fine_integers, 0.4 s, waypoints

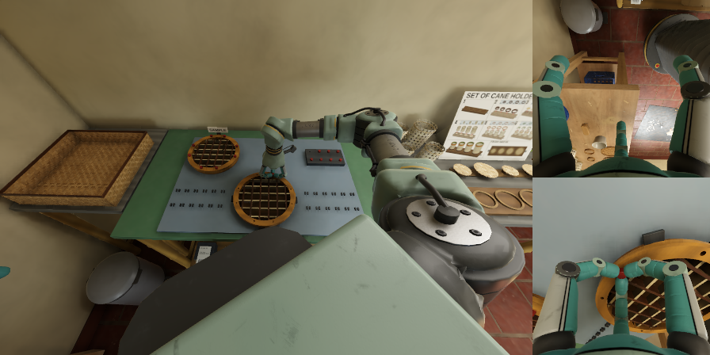R 481 -302 39, 0 0 -100, -85 53 0, 8, tips 0 -12 131, 11 6 131, -10 6 131. L 358 402 316, 0 0 -100, 0 -100 0, 142, tips 0 82 147, 71 -41 147, -71 -41 147. Base. Head -30 53. Camera 88 -37 645, 52 -31 -80, -51 -86 0
48136,-30152,3908,-15259,27437,-65,823,0,-1179,13147,1097,628,13144,-1013,627,13142,35829,40204,31639,31401,-1,-28,14210,0,8201,14657,7109,-4105,14653,-7108,-4106,14653,0,0,0,-5311,9188

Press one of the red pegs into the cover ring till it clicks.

48200,-31087,5431,-15281,27434,-50,1618,0,-1544,13146,1351,778,13145,-1322,779,13141,35874,40185,31645,31410,-1,-9,14210,0,8202,14656,7110,-4105,14652,-7109,-4106,14652,15,-1,5,-5304,9188
